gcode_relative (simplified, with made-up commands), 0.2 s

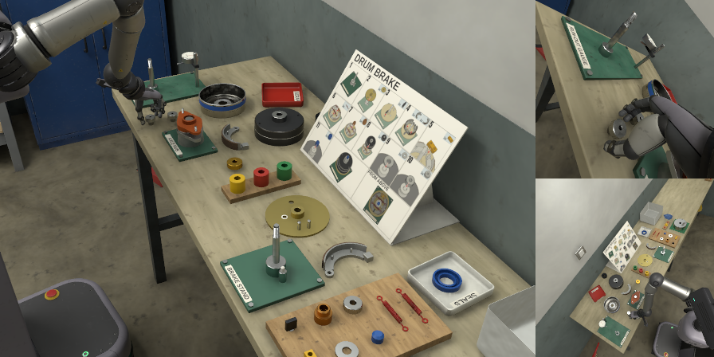R 438 5 23, 0 0 -100, 97 25 0, 44, tips 13 11 104, 20 67 105, 6 68 106, -8 34 52. Base. Camera -157 -1414 898, 47 66 -59, 82 -58 0

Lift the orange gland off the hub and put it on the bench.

G91 G1 X0.0 Y0.0 Z0.0 A0.0 B0.0 C0.0 S44.5
M100 (ring) 0.0 0.0 1.5
